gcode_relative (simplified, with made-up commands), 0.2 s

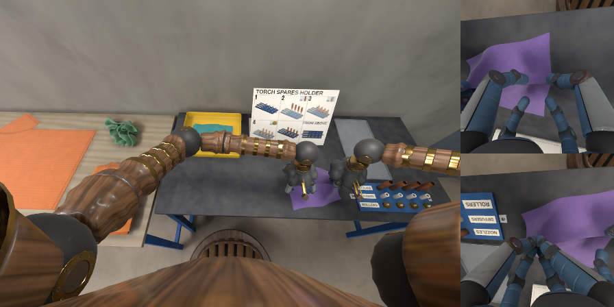R 417 -476 84, 0 -13 -99, 72 68 -9, 2, tips 0 -10 181, 8 0 183, -5 12 184, -12 2 180. L 419 -306 58, -1 -21 -98, -69 71 -15, 55, tips 0 37 179, 37 0 179, 0 -37 179, -37 0 179. Base. Camera 104 -3 848, 51 2 -86, 3 -100 0

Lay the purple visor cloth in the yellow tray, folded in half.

T1 G91 G1 X0.0 Y0.0 Z0.0 A0.0 B0.0 C0.0 S0.0
T2 G91 G1 X0.0 Y-4.2 Z-0.7 A-0.5 B0.0 C0.0 S60.1
T2 M100 (thumb) 0.0 4.2 -0.2
T2 M100 (index) 5.0 0.0 -0.7
T2 M100 (middle) 0.0 -4.5 -0.2
T2 M100 (ring) -4.4 0.0 -0.2
